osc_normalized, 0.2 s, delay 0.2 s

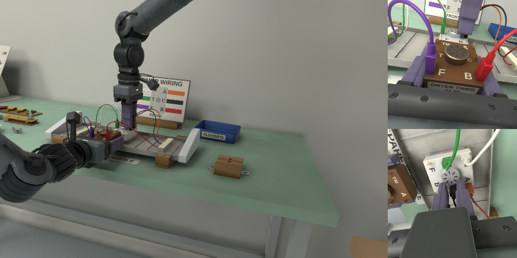R 504 -42 62, 0 0 -100, 98 -22 0, 16. L 421 -4 30, 97 -22 -7, -22 -97 0, 62. Base. Camera -301 -258 309, 95 1 -30, 3 -100 7

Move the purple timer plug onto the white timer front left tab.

[0.017, 0.054, 0.061, 0.000, 0.000, 0.000, 0.67, 0.000, 0.000, 0.000, 0.000, 0.000, 0.000, -0.11, 0.000, 0.000, 0.000]
